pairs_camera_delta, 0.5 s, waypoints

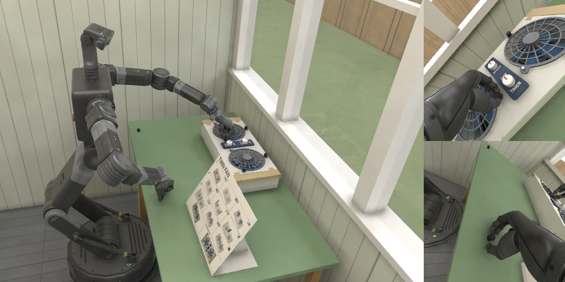R -239 260 1764, -6 84 54, 10 -53 84, 30, tips 15 24 124, 24 70 125, 6 69 125, -10 41 65, -21 39 60. L 73 -20 2042, -7 84 54, -100 -4 -7, 8, tips 15 -36 124, 23 -61 125, 7 -59 126, -10 -43 56, -22 -42 51. Base. Camera 2006, 6 -84 -54

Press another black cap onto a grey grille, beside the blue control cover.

R: position x=+0 y=+0 z=+1 grip=-12 thumb thumb_x=+0 thumb_y=+6 thumb_z=+0 index index_x=+0 index_y=-7 index_z=+0 middle middle_x=+0 middle_y=-6 middle_z=+0 ring ring_x=+0 ring_y=+0 ring_z=+0 little little_x=+0 little_y=+0 little_z=+0 | L: position x=-1 y=+1 z=+1 rotation rx=-0.1 ry=+0.0 rz=+0.0 grip=+3 thumb thumb_x=+0 thumb_y=+2 thumb_z=+0 index index_x=+0 index_y=-2 index_z=+0 middle middle_x=+0 middle_y=-2 middle_z=+0 ring ring_x=+0 ring_y=+0 ring_z=+0 little little_x=+0 little_y=+0 little_z=+0 | base forward=+0 left=+0 turn_left=+0.0
